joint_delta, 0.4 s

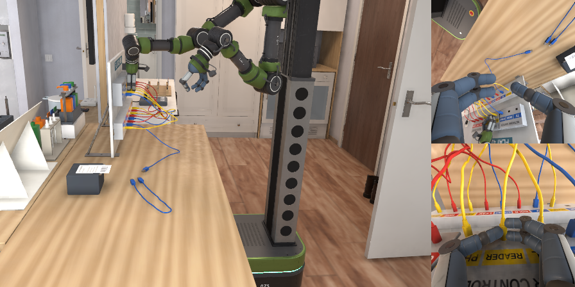R joints -23 49 42 -38 -101 -73, 688 -39 1050, 3 1 -100, -5 100 1, 2, tips 0 -9 126, 12 10 130, -12 10 130. L joints 34 -6 136 11 -87 -162, 420 366 1135, 23 -26 -94, 76 65 0, 22, tips 0 20 130, 12 -19 131, -12 -19 131. Torso joints 788. Base. Camera 507 1911 1429, -12 -94 -31, -99 11 5

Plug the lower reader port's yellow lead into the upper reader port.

R502502499500503501498t500518486i500481488m500482488 L498502497498501501500t500500500i500500499m500500501 B500500500
